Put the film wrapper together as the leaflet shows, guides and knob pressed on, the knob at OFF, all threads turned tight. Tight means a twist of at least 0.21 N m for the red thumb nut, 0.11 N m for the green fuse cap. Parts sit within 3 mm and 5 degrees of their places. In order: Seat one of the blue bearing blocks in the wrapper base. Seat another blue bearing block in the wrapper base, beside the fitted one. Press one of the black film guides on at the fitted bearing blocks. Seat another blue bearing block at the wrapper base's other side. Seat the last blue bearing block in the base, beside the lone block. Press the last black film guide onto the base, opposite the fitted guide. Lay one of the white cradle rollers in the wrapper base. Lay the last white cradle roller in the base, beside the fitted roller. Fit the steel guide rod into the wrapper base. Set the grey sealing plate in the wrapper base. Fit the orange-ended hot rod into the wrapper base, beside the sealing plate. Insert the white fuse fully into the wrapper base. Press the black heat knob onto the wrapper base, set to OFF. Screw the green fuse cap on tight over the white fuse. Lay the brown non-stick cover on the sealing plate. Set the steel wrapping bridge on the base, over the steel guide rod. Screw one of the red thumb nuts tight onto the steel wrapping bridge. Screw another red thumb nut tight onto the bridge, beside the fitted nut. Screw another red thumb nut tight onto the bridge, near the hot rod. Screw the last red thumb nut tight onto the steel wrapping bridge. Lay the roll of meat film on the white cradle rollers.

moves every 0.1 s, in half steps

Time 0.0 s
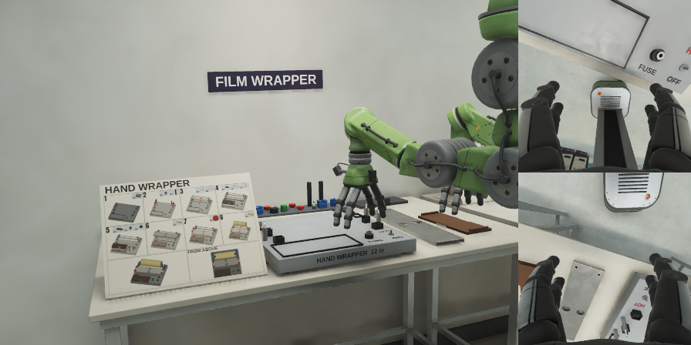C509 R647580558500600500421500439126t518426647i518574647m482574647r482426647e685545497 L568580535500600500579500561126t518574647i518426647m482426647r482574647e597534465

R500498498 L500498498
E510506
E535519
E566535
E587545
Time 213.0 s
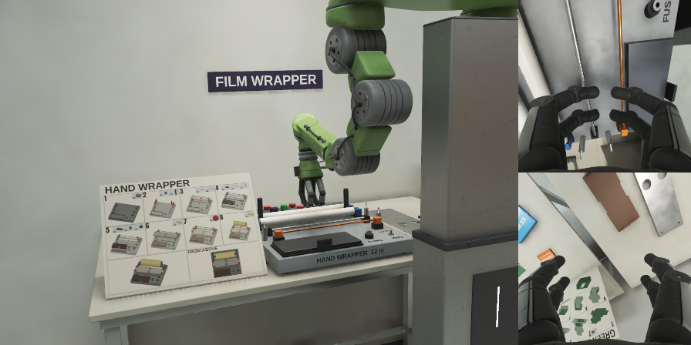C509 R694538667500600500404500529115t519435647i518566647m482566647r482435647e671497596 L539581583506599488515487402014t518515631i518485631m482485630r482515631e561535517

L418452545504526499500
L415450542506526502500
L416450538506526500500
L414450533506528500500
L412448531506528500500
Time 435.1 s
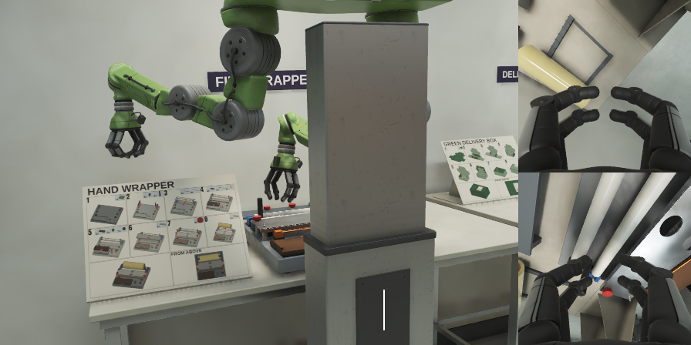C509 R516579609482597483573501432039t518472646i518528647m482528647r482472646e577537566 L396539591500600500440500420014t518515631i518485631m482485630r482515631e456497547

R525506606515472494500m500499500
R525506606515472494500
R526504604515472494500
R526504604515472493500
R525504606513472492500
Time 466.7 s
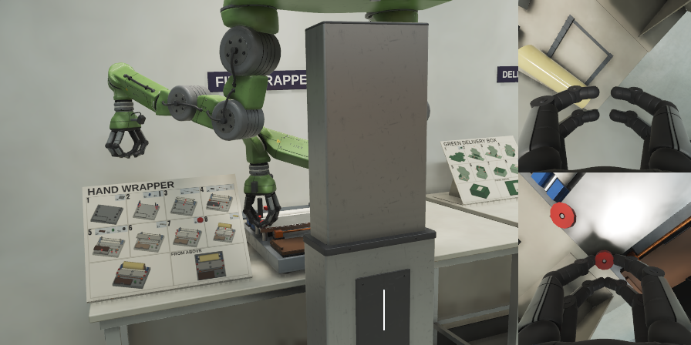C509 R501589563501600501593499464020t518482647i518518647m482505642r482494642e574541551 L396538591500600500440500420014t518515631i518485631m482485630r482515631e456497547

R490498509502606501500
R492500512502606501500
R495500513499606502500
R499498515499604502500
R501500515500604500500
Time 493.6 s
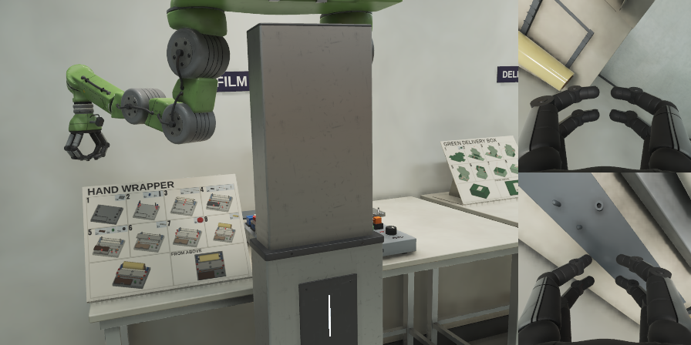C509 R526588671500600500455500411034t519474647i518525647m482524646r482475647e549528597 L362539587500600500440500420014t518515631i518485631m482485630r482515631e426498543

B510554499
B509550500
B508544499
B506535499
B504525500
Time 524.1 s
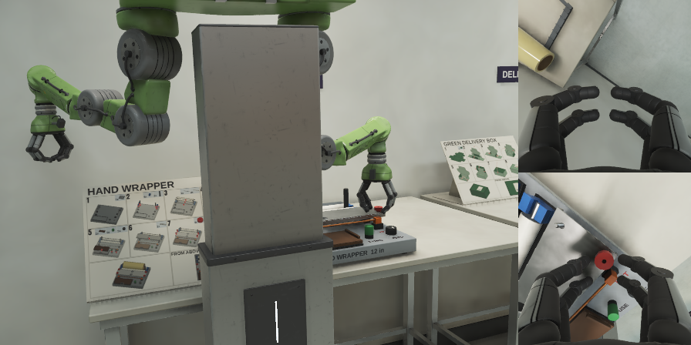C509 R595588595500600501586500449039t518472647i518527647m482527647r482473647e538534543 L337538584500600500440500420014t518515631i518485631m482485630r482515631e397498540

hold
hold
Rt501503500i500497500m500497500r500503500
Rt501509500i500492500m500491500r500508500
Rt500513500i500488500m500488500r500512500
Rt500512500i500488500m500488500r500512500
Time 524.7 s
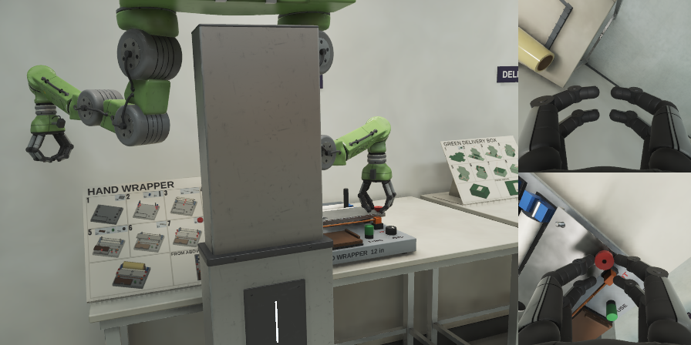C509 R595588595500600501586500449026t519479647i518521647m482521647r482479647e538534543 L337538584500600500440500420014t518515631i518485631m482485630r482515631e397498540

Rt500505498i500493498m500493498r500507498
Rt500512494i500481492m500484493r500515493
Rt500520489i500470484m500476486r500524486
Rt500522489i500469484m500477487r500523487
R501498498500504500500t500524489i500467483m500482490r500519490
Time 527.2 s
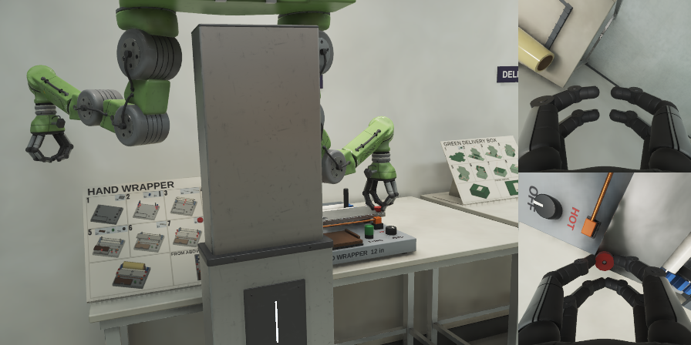C509 R600589601500600499436500577020t519482646i518519646m482505642r482495641e547545551 L337538584500600500440500420014t518515631i518485631m482485630r482515631e397498540

R513498487501606498500
R511498487500606500500
R508498484500606500500
R505498485501606498500
R501498484501604498500
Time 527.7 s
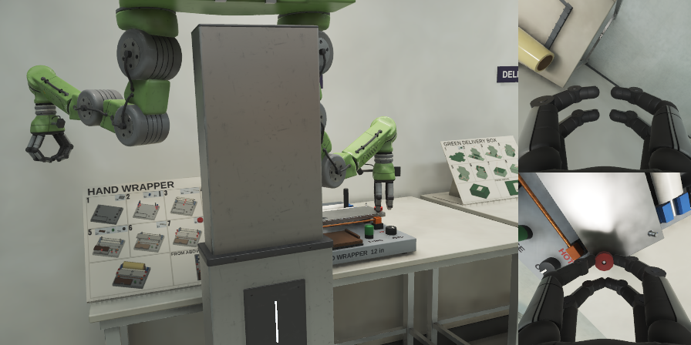C509 R601589598500600500528500596020t519482646i518518646m482505642r482495641e546548550 L337539584500600500440500420014t518515631i518485631m482485630r482515631e397498540

R499498483500604500500
R497498484500606500500
R494498487500606500500
R491498489500606500500
R491498491500602500500
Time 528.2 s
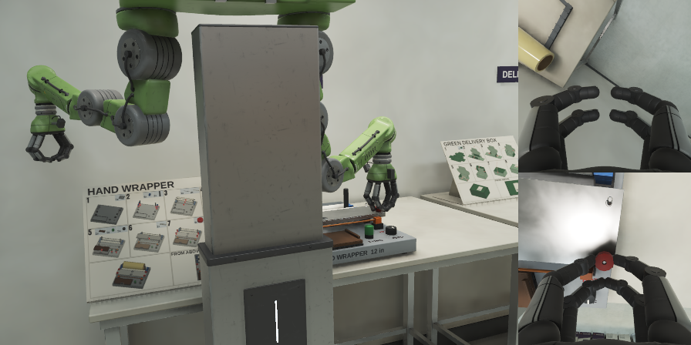C509 R598589595499600500595501532020t519482646i518518646m482505642r482495641e544551548 L337538584500600500440500420014t518515631i518485631m482485630r482515631e397498540

R492498493500584500500
R494498494501560498500
R497498495501532498500
R501498496500512500500
hold
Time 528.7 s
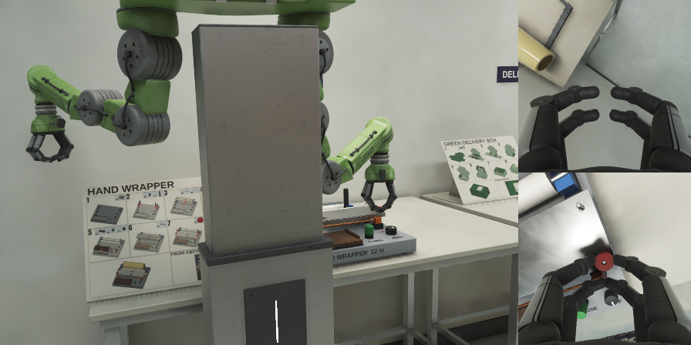C509 R597589595500600500600500495020t519482646i518518646m482505642r482495641e543552547 L337538584500600500440500420014t518515631i518485631m482485630r482515631e397498540

hold
Rt499518493i501475489m500486493r500513493
Rt500506498i500491497m500495498r500505498
Rt500499500i500501500m500501500r500499500
Rm500501500r500499500
Rt500499500i500502500m500502500r500498500
R501500496t500499500i500502500m500502500r500498500
Rt500496499i500506500m500508501r500492501
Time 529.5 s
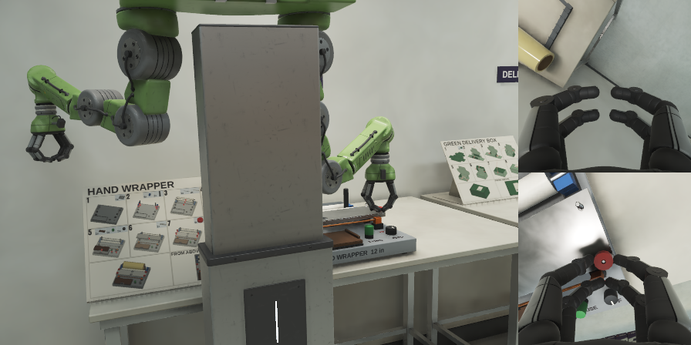C509 R597588594500600500600500495027t519478647i518521646m482508642r482492642e543552547 L338538584500600500440500420014t518515631i518485631m482485630r482515631e397498540

Rt500492499i500507500m500515503r500485503
Rt500492499m500515503r500484503
Rt500497500i500503500m500512503r500487503
R501500498500496500500m500507502
R504500499500478500500m500504501r500496501
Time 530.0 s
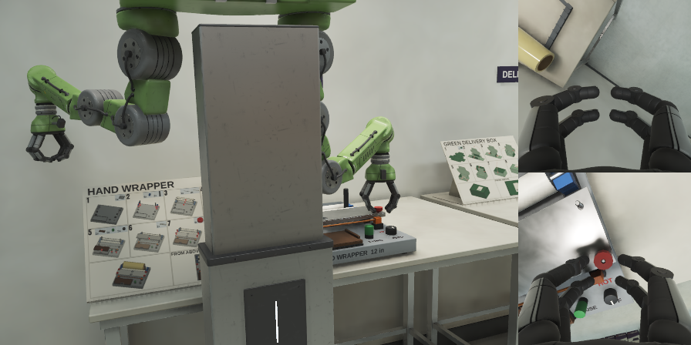C509 R597589594500600500600500496040t519471646i518527646m482525646r482475646e543552547 L338538584500600500440500420014t518515631i518485631m482485630r482515631e397498540

R506500500500456500500r500498501
R512498502500428500500m500502500
R514498503500406500500
R515500505499398502500
R515500507499396502500
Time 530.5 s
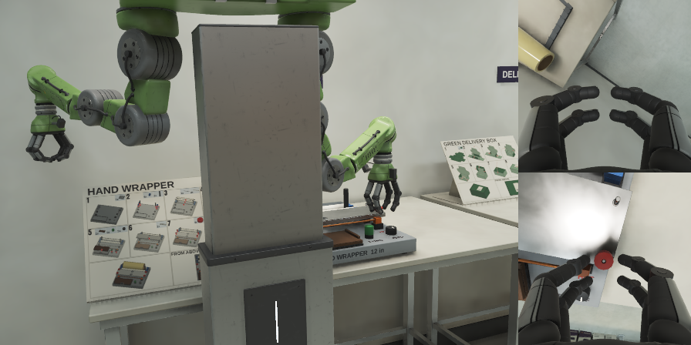C509 R600589595499600500580501560039t519472646i518527646m482527646r482473647e545550548 L337538584500600500440500420014t518515631i518485631m482485630r482515631e397498540

R511498510500396500500
R508500513500396500500
R504500514500394500500
R502498513502394501500
R499498515500394500500
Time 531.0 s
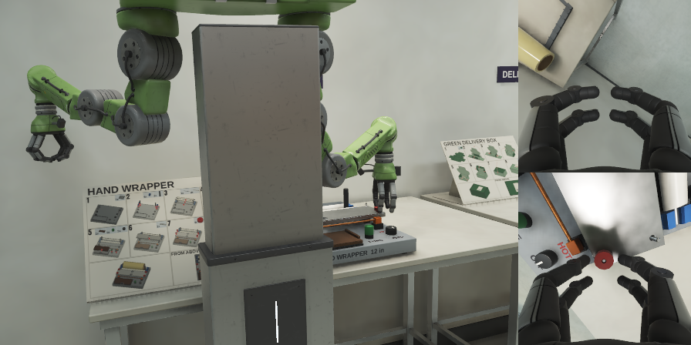C509 R602589599500600499496500600039t519472646i518527646m482528646r482473647e547548550 L338538584500600500440500420014t518515631i518485631m482485630r482515631e397498540

R497498514500396500500
R494500513500396500500
R490500511500396500500
R489498509500396500500
R487498506499396502500
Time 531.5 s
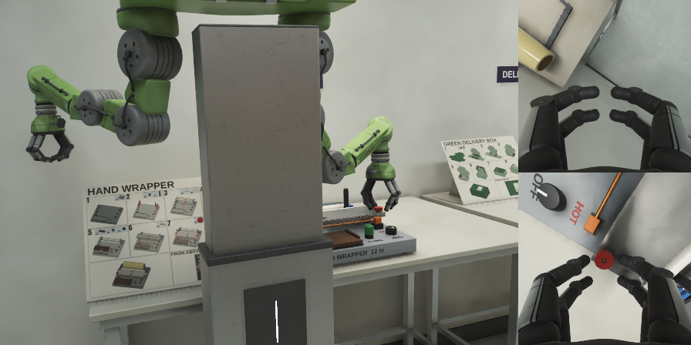C509 R600589603500600499416501554039t519472646i518527646m482528646r482473647e546546551 L338538584500600500440500420014t518515631i518485631m482485630r482515631e397498540

R487500502500394500500
R485500499500394500500
R484500497500396500500
R485498495499396502500
R486500491500396500500
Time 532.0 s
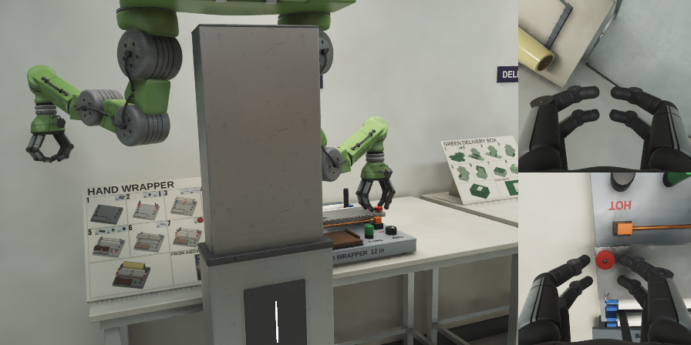C509 R596589603501600499408500461039t519472646i518527646m482528646r482473647e544543549 L337538584500600500440500420014t518515631i518485631m482485630r482515631e397498540

R487500487500394500500
R490500486500394500500
R492498485499396502500
R497500484499396502500
R499500483500396500500
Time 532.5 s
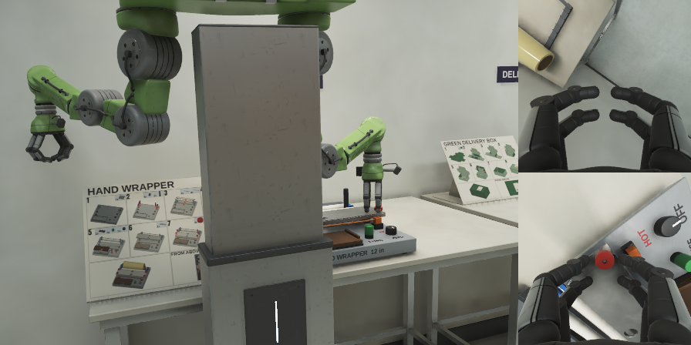C509 R593588600500600500479500402039t519472646i518527646m482528646r482473647e540540546 L337538584500600500440500420014t518515631i518485631m482485630r482515631e397498540

R502500482500394500500
R504498482500394500500
R508500484499396502500
R511500485500400500500
R510500489500416500500
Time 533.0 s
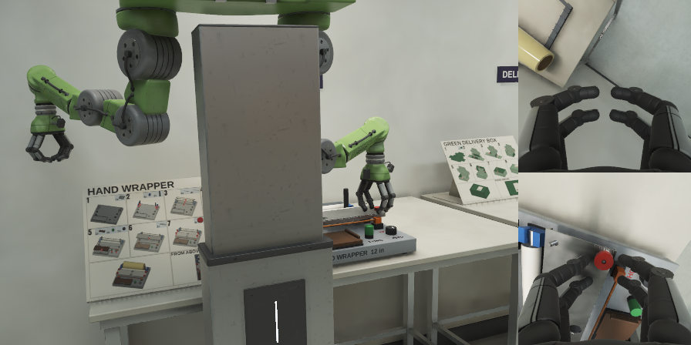C509 R594588596500600500568500427039t519472646i518527646m482528646r482473647e539537543 L337538584500600500440500420014t518515631i518485631m482485630r482515631e397498540

R507500492500440500500
R506500496500468500500
hold
hold
R503498499500500500500
hold
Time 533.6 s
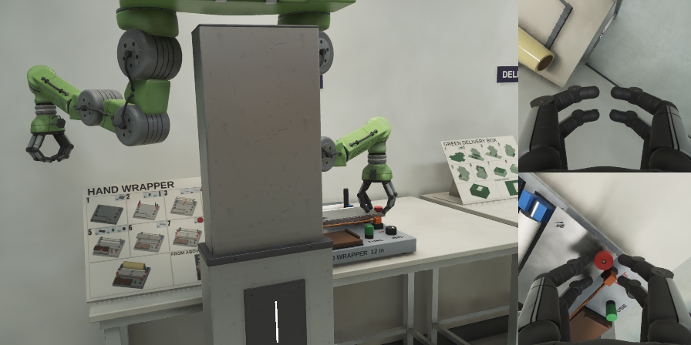C509 R595589595500600500586500449039t519472646i518527646m482528646r482473647e539535543 L337538584500600500440500420014t518515631i518485631m482485630r482515631e397498540

hold
R501500498t499502500i500497500m500498500r500503500
Rt499507500i500492500m500492500r500509500
Rt500511500i500488500m500488500r500512500
Rt500511500i500488500m500488500r500512500
Rt500506500i500495500m500495500r500506500
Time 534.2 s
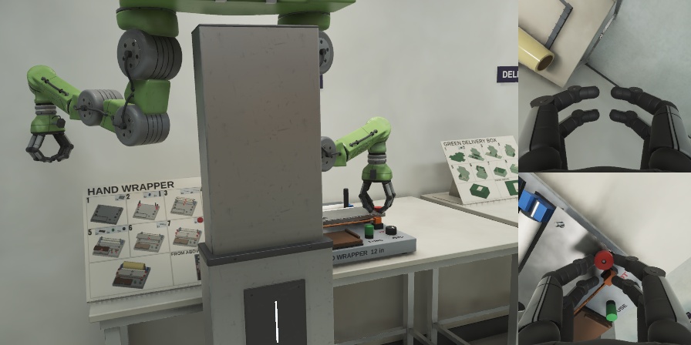C509 R595588595500600500586500449023t518480647i518519647m482517647r482484647e539535543 L337538584500600500440500420014t518515631i518485631m482485630r482515631e397498540

Rt500498500i500500499m500495500r500504500
Rt500508497i500487495m500490496r500510496
Rt500517493i500474489m500479490r500522489
R501500498500504500500t500525489i500466483m500472484r500529483
R497498501500522500500m500479488r500522487e498490499 Le499502502
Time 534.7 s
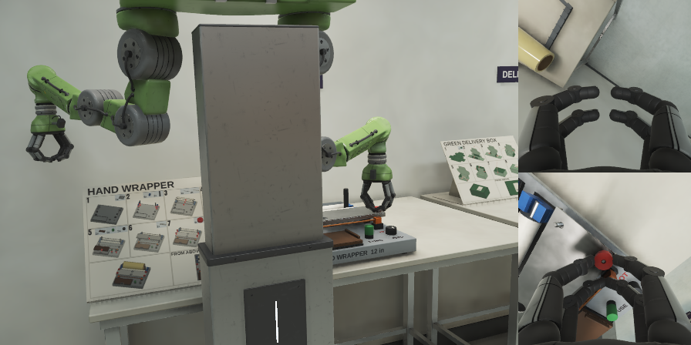C509 R595589595500600500585500447020t518481646i518517646m482506642r482496642e539535543 L338538584500600500440500420014t518515631i518485631m482485630r482515631e397498540

R497498503500544500500
R494498506502572501500t500524489i500467483m500480489
R492498510502594501500
R496498513500602500500
R497498514500604500500
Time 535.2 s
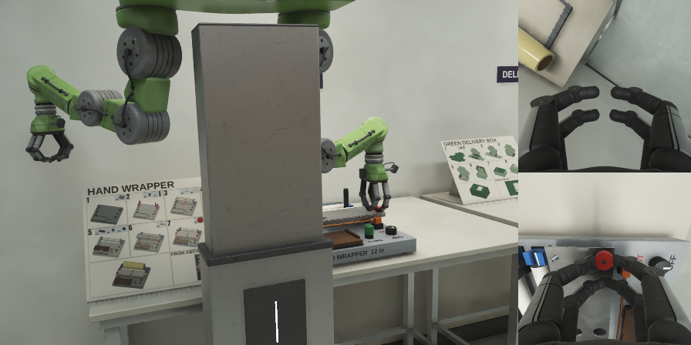C509 R593589598500600500525500403020t518482646i518517646m482506642r482496642e539537544 L337538584500600500440500420014t518515631i518485631m482485630r482515631e397498540

R499498515501606498500
R503498516501606498500
R508498515500606500500
R510498514502606501500
R513500513501604498500
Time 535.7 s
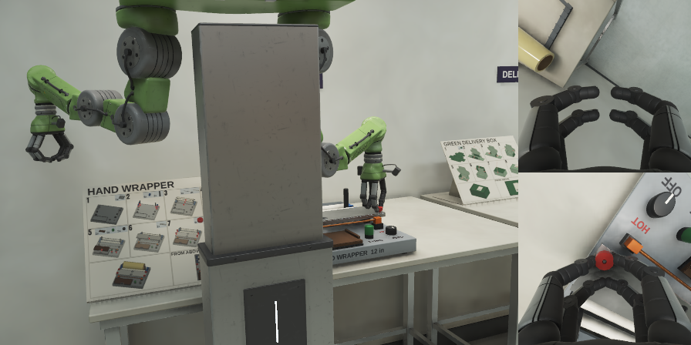C509 R594589602500600500434500425020t518482646i518518647m482506642r482496642e541540547 L337538584500600500440500420014t518515631i518485631m482485630r482515631e397498540

R513498511501604498500
R516498508500606500500
R520498504502606501500
R518498502500604500500
R520498498501604498500
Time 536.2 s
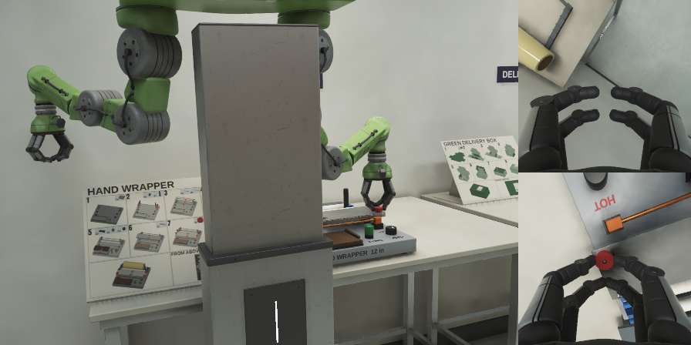C509 R598589603500600499401500511020t518482646i518518647m482506642r482496642e545543550 L337538584500600500440500420014t518515631i518485631m482485630r482515631e397498540

R518500496501606498500
R517500493500606500500
R516498489500604500500
R515498488500604500500
R511500485500606500500
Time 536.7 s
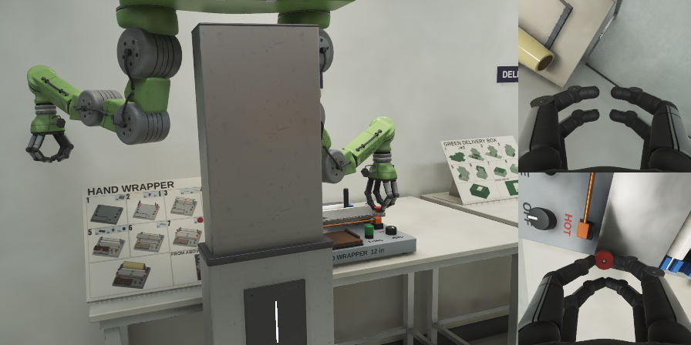C509 R601589601499600499452500588020t518482646i518517647m482506642r482496642e547545551 L337538584500600500440500420014t518515631i518485631m482485630r482515631e397498540

R509498484500606500500
R506500483501604498500
R502500482501604498500
R499500483500606500500
R497500484499606502500
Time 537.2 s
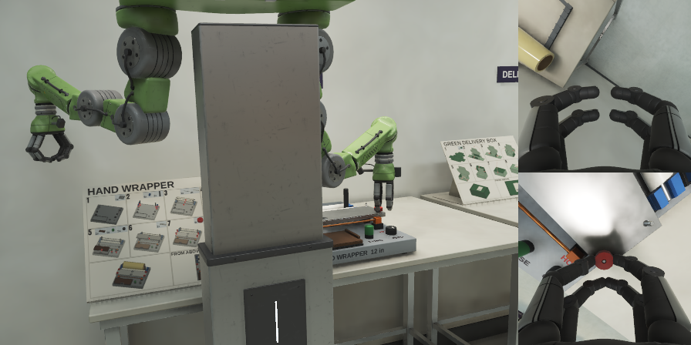C509 R601589597500600500545500589020t518482646i518517647m482506642r482496642e546548549 L337538584500600500440500420014t518515631i518485631m482485630r482515631e397498540

R494500485500606500500
R492500487500606500500
R489500490500606500500
R488500492500602500500
R491500495500584500500
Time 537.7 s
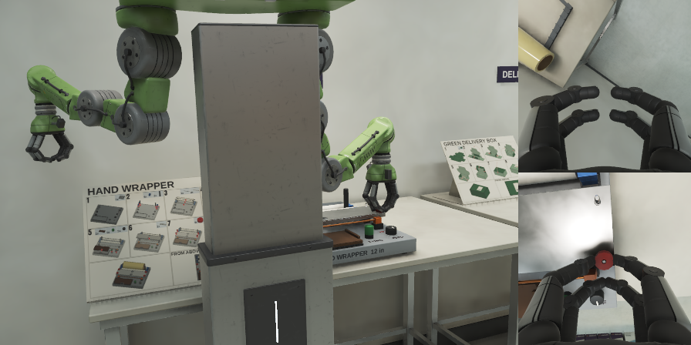C509 R598589595500600500599500516019t518482646i518517647m482506642r482496642e543550547 L337538584500600500440500420014t518515631i518485631m482485630r482515631e397498540

R493500496500562500500
R497500497500534500500
R501500498
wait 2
Rt500512495i499482493m500489495r500511495
Rt499500500i500499500m500499500r500501500
Rt500499500i500501500m500501500r500499500
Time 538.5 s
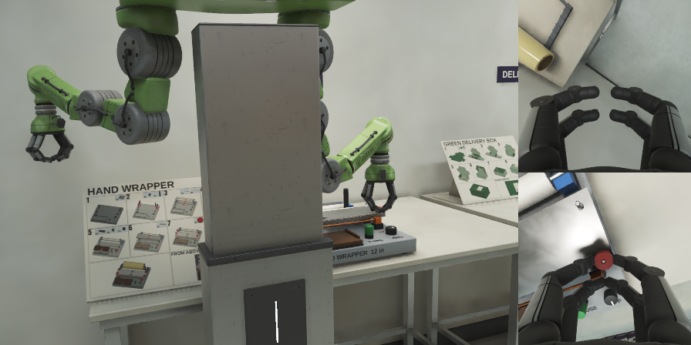C509 R597589594500600500600500495021t518481647i518518647m482506643r482495643e542551546 L337538584500600500440500420014t518515631i518485631m482485630r482515631e397498540

Rt500499500i500502500m500501500r500499500
Rt500499499i500502499m500502499r500498499
Rt500498500i500503500m500502500r500498500
Rt500492500i500508500m500513502r500485502
Rt501492500m500516503r500483503
Rt501495500m500515503r500484503
Rt501500500m500510502r500490502
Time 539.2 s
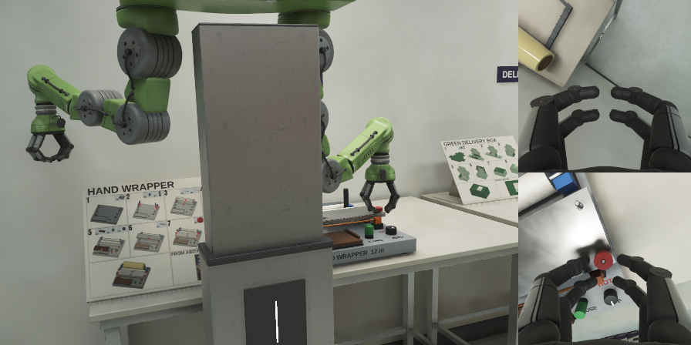C509 R597589594500600500600500495038t518472647i518526647m482520645r482481645e542551546 L338538584500600500440500420014t518515631i518485631m482485630r482515631e397498540

hold
Rt500501500
R503500499500488500500r500498500
R507500498500468500500m500501500
R511500499499442502500
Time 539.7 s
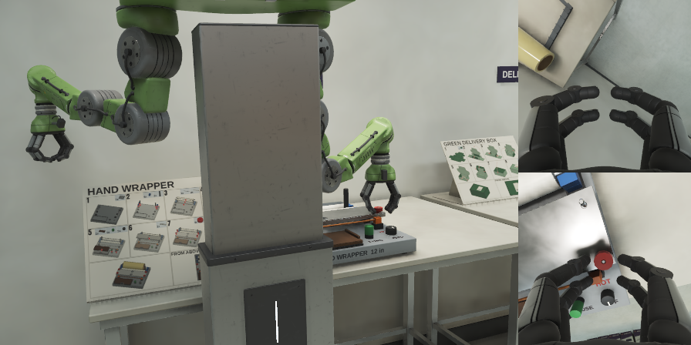C509 R598589594500600500600500506039t519472647i518527647m482527646r482473646e543551547 L337538584500600500440500420014t518515631i518485631m482485630r482515631e397498540

R514498503499416502500
R513498504500402500500
R513500506500396500500
R512500508500394500500
R511500512500394500500
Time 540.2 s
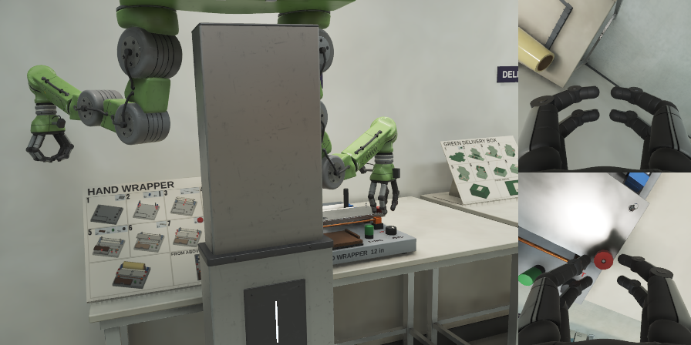C509 R601589596499600500560501580039t519472647i518527647m482527646r482473646e545549549 L338538584500600500440500420014t518515631i518485631m482485630r482515631e397498540

R508498513500396500500
R504498514500396500500
R501500515500394500500
R497500514499394502500
R494500513499396502500
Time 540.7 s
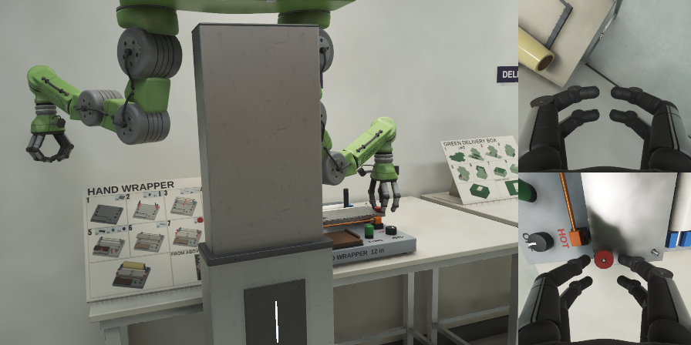C509 R602589600500600499468501595039t519472647i518527647m482527646r482473646e547546551 L338538584500600500440500420014t518515631i518485631m482485630r482515631e397498540

R492498512502396501500
R491498509502396501500
R487500506500396500500
R485500506500394500500
R485498501500394500500
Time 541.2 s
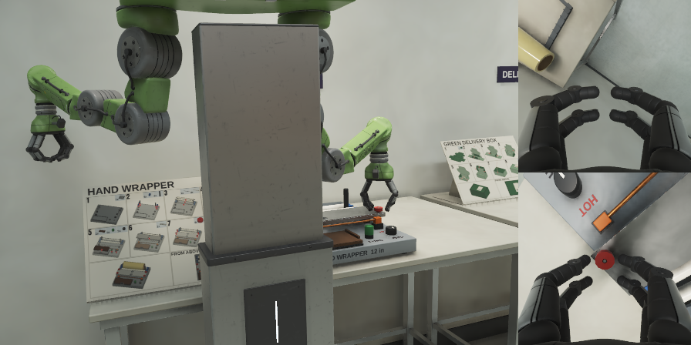C509 R599589603500600499404500527039t519472647i518527647m482527646r482473646e546544551 L338538584500600500440500420014t518515631i518485631m482485630r482515631e397498540

R486498497500396500500
R485500495500396500500
R485500493500396500500
R489500490500396500500
R489498488500396500500
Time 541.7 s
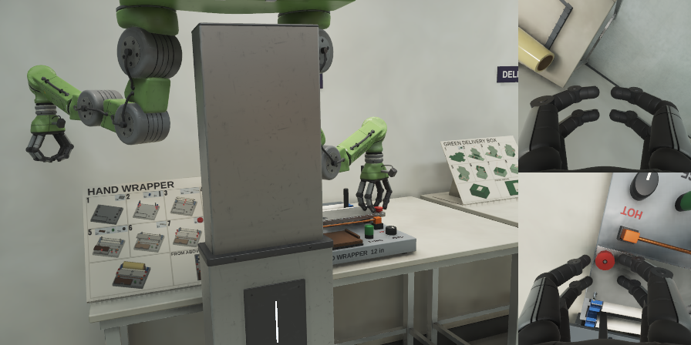C509 R595589602501600500417501444039t519472647i518527647m482527646r482473646e542542548 L337538584500600500440500420014t518515631i518485631m482485630r482515631e397498540

R492500487500394500500
R495500484499394502500
R497500482499396502500
R500498481500396500500
R504500482500394500500
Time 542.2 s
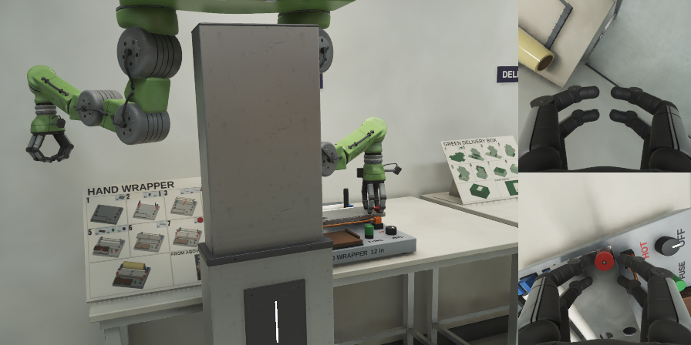C509 R593589599500600500499500400039t519472647i518527647m482527646r482473646e539539544 L337538584500600500440500420014t518515631i518485631m482485630r482515631e397498540

R506500483500394500500
R509500484500396500500
R508500488500408500500
R509500492500426500500
R508500494500452500500
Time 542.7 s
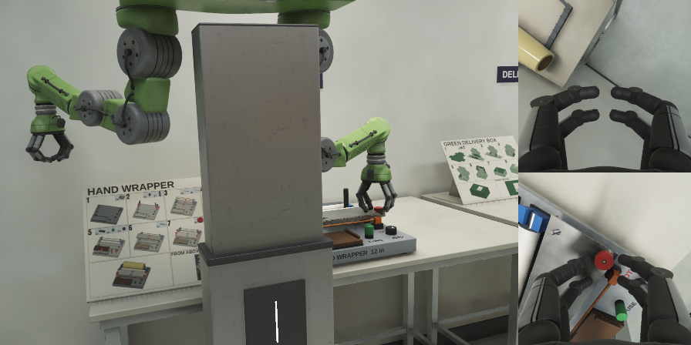C509 R595589595500600501581500442039t519472647i518527647m482527646r482473646e539535543 L337538584500600500440500420014t518515631i518485631m482485630r482515631e397498540

hold
R501498498500496500500
R501498498
hold
Rt500506500i500494500m500495500r500505500
Rt500511500i500488500m500489500r500511500
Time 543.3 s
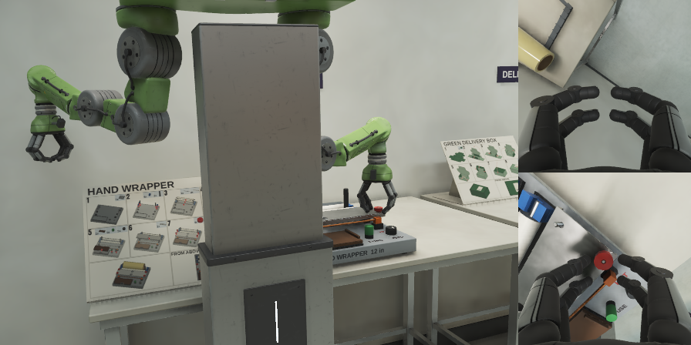C509 R595589595500600501586500449037t519473647i518527647m482527646r482473646e539535543 L337538584500600500440500420014t518515631i518485631m482485630r482515631e397498540

Rt500512500i500488500m500489500r500512500
Rt500505500i500496500r500508500
Rt500508496i500488495m500490496r500510496
Rt500520489i500471484m500475486r500525486
Rt500531482i500457472m500463475r500537475
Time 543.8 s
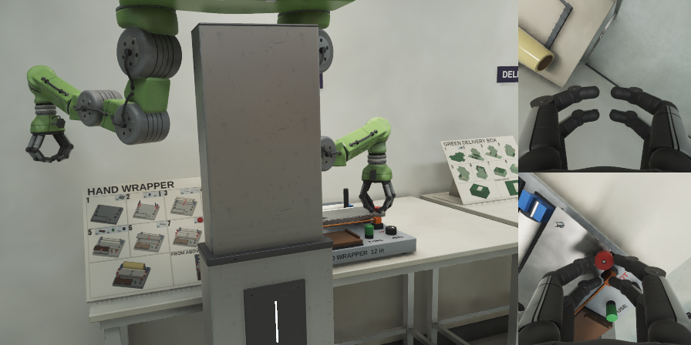C509 R595589595500600501586500449022t519481647i518519647m482513645r482487645e539535543 L337539584500600500440500420014t518515631i518485631m482485630r482515631e397498540

Rm500470480r500530480
R500498500500512500500t499533482i500457472m500473482r500527482
R496496501500532500500i500457473m500473483
R494496504500558500500t500530485i500459476m500476486r500524486
R491498508502586501500t501524489i500465482m500482491r500518491
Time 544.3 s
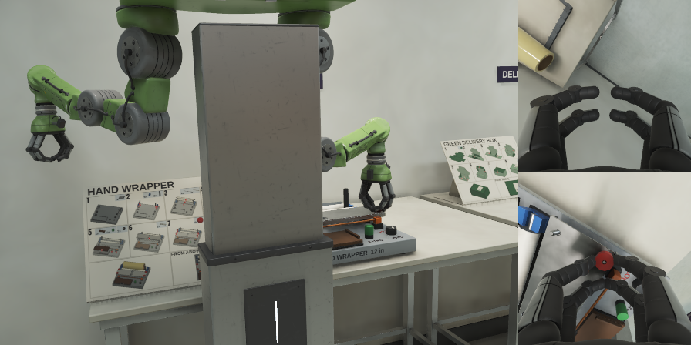C509 R594589596500600500572500431019t518483645i518518646m482505640r482495640e539536544 L338538584500600500440500420014t518515631i518485631m482485630r482515631e397498540

R492498510503602499500i500466482m500483491r500517491
R494498513501606498500t500518493i500473488m500490495r500511495
R497498514500606500500t500522491i500469485m500485492r500515492
R501498515500606500500t500525488i500465481m500481489r500519489
R504498514500606500500t500528486i500461478m500477486r500523486
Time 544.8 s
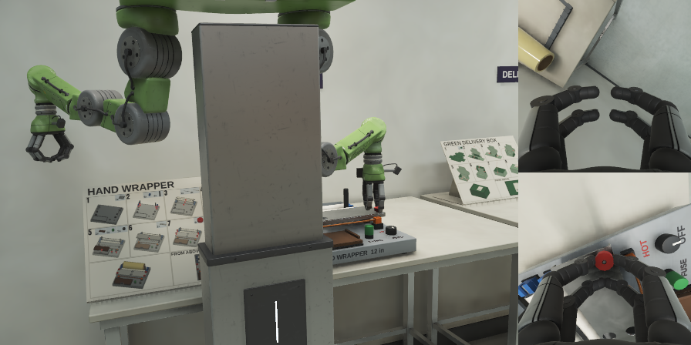C509 R593589599501600500485500401020t518482646i518518646m482505641r482495641e540540545 L337538584500600500440500420014t518515631i518485631m482485630r482515631e397498540

R506498513502606501500t500530483i500457473m500474482r500527482
R509498511503606499500t500532482i500456471m500473481r500528480
R511498510501606498500
R515498507500606500500r500528481
R517498506500608500500
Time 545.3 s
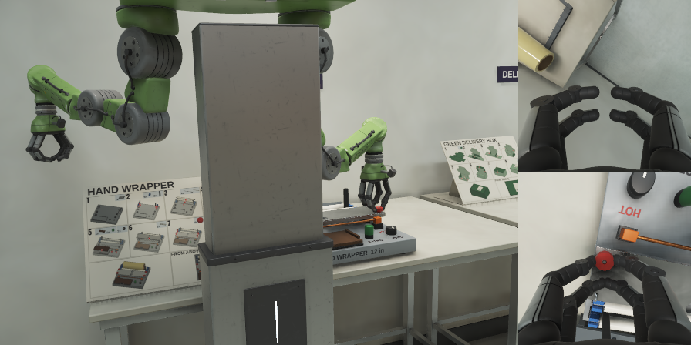C509 R595589602501600500415501448019t518483646i518518646m482505641r482495641e543543548 L338538584500600500440500420014t518515631i518485631m482485630r482515631e397498540

R516498503500608500500
R517498499500606500500
R518498496500606500500
R517498493501606498500
R516498491501606498500
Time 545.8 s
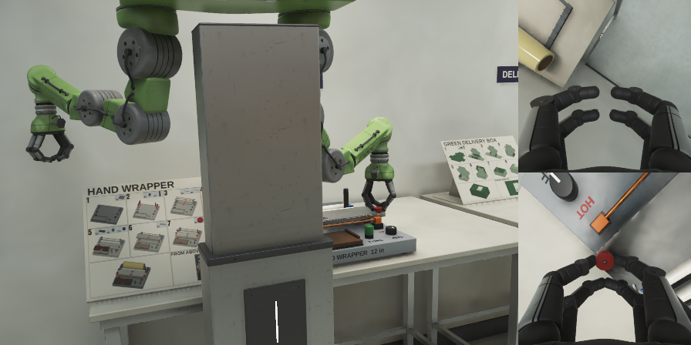C509 R599589602500600499414500551019t518483646i518518646m482505641r482495641e546545551 L338538584500600500440500420014t518515631i518485631m482485630r482515631e397498540

R513498487500606500500
R511498487500606500500
R509498484500608500500
R507498485500596500500
R504498489500576500500
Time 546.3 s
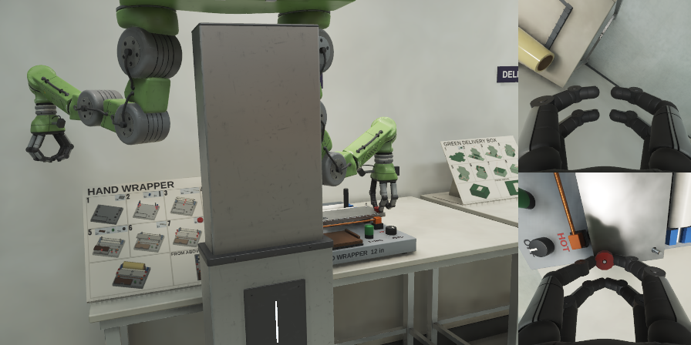C509 R602589599499600500490500600019t517483646i518518646m482505641r482495641e547547550 L337538584500600500440500420014t518515631i518485631m482485630r482515631e397498540

R503498491500548500500i499456472
R502498494500522500500i499456472
R503498499500508500500i498456472
R503498499t503531483i498456472
Ri498456472
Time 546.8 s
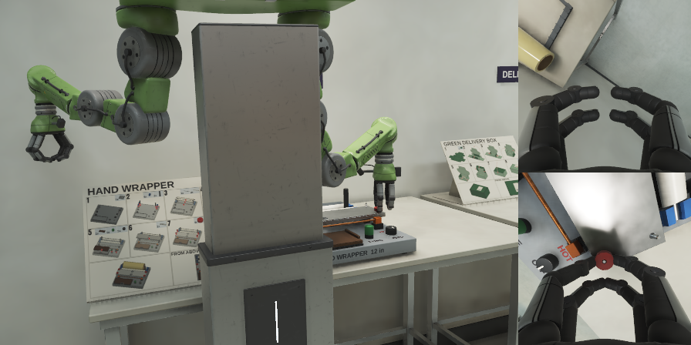C509 R602589598499600500512500599019t516483646i518518646m482505641r482495641e546548550 L337538584500600500440500420014t518515631i518485631m482485630r482515631e397498540

R501498496500510500500i498456472
R502498494500526500500i498456472
R500498494500540500500i498456472
R499498491500544500500i497456472
R500498494500534500500i497456472
